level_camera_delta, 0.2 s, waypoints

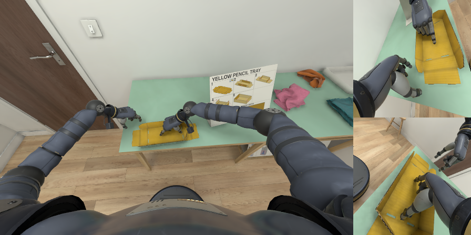R -35 664 353, 0 100 1, -99 0 -14, 73, tips 15 -13 123, 15 107 123, 6 44 74, -10 40 66, -21 39 60. L -253 618 392, 0 100 0, -84 0 -54, 48, tips 15 -4 124, 15 -90 125, 6 -44 75, -10 -40 66, -21 -40 60. Base. Head 0 55. Camera 675, 0 82 58, 100 0 0

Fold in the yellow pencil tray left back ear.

R502512499500500496501t501500500i500503499m500500499r500500500l500500500 L498502503500500500501t500500500i500500500m500500500r500500500l500500500 B500500500 E499500
